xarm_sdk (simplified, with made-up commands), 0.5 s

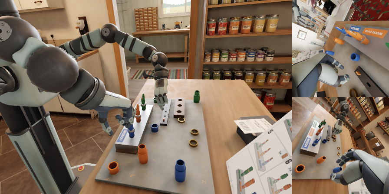R 562 -271 219, -1 2 -100, 58 81 0, 31, tips 12 18 104, 20 61 105, 5 62 105, -9 34 55. L 628 41 101, 20 0 -98, 1 100 0, 10, tips 12 -23 104, 13 -56 106, 6 -37 62, -8 -34 56. Base. Camera 717 -565 460, -23 86 -45, 97 22 -8
right.set_servo_cartesian([562.4, -271.2, 219.0, 179.8, -1.2, 144.5])
right.set_gripper_position(329)
right.move_thumb(12.2, 17.7, 104.2)
right.move_index(20.0, 61.3, 104.9)
right.move_middle(5.4, 61.8, 104.9)
right.move_ring(-8.5, 33.9, 55.5)
left.set_servo_cartesian([628.1, 41.2, 101.4, 179.8, 11.4, 179.6])
left.set_gripper_position(109)
left.move_thumb(12.3, -23.1, 104.0)
left.move_index(12.9, -55.5, 105.6)
left.move_middle(5.7, -36.6, 62.3)
left.move_ring(-8.2, -34.0, 55.5)
base.move(0.0, 0.0, 0.0)

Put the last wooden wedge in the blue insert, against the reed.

right.set_servo_cartesian([562.5, -271.1, 218.8, 179.8, -1.2, 144.6])
right.set_gripper_position(330)
right.move_thumb(12.4, 17.5, 104.2)
right.move_index(20.0, 60.5, 104.9)
right.move_middle(5.4, 61.8, 104.8)
right.move_ring(-8.5, 33.9, 55.6)
left.set_servo_cartesian([629.5, 41.8, 58.2, 179.8, 11.7, 179.7])
left.set_gripper_position(104)
left.move_thumb(12.4, -24.1, 105.0)
left.move_index(12.8, -55.9, 105.6)
left.move_middle(5.7, -36.5, 62.4)
left.move_ring(-8.2, -34.0, 55.6)
base.move(0.1, 0.0, 0.0)
